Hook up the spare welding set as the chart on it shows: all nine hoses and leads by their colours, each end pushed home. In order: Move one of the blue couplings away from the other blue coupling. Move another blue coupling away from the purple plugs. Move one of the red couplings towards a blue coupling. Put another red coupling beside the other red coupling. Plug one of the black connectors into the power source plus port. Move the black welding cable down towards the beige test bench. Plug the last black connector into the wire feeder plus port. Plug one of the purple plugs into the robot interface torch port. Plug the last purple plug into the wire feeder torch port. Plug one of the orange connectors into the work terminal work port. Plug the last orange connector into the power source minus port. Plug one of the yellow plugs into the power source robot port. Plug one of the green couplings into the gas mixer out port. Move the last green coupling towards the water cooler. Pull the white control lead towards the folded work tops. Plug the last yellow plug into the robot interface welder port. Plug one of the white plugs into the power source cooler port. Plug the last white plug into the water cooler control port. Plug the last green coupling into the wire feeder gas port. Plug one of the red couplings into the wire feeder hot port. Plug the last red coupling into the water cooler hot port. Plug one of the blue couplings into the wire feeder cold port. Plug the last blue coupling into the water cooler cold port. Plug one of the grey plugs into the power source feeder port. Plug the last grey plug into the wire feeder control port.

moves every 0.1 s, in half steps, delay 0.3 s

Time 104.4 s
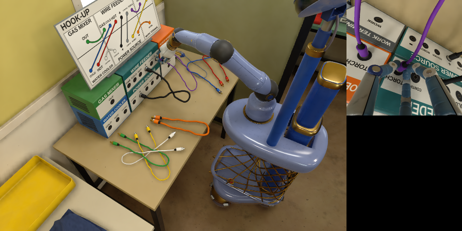C550 R477726551455583532443500418009t500483649i505510646m495509646e548654464

hold
R496500504
R487498507500502500500
R481498510500506498500
R479500510500506498500
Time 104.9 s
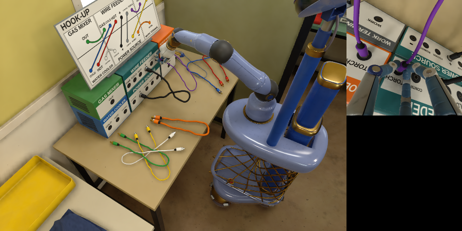C550 R476726551455583532442500418009t500483649i506509646m495509646e548654464

R479502510
R483500506502502502500i465476464
hold
R492502503502498502500
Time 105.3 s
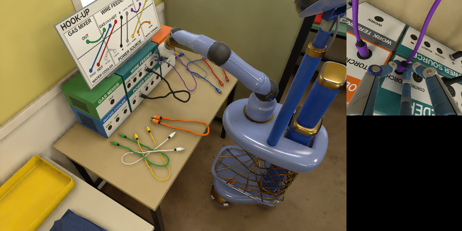C550 R475726552457584533440501420009t500483649i506509646m497509646e545657465

R500502500500494502500
R502500498500494502500
R502500496
R498500500
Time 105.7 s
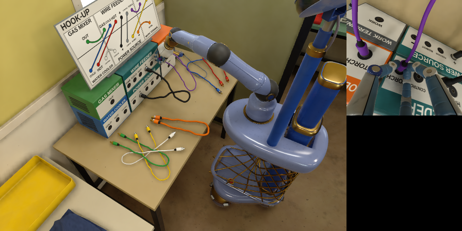C550 R475726552457584534439501421009t500482649i507508646m497509646e545657464

R494500501500498500500
R492500503
hold
R494500501
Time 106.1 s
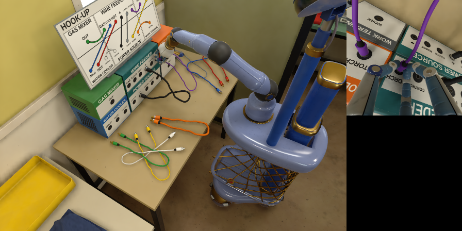C550 R475726552456583533441500419009t500483649i506509646m497509646e546656465

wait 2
Rt500522488i479484484m517483484
Rt500488498i503502500m493497500
Rt500490497i505503500
Rt500490496i503503500m494498501
